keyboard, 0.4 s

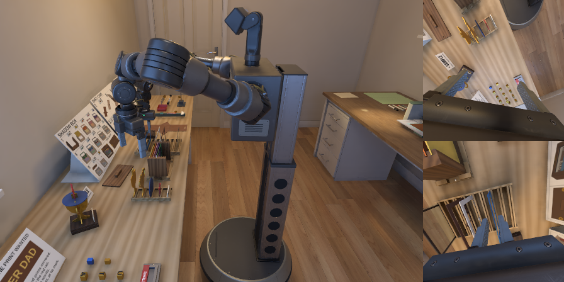R -373 659 1367, 0 100 0, -100 0 -3, 22. L -274 453 797, 0 100 0, 76 0 -66, 110. Base. Camera 793, 0 47 88, 100 -1 0

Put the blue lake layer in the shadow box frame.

R> f9
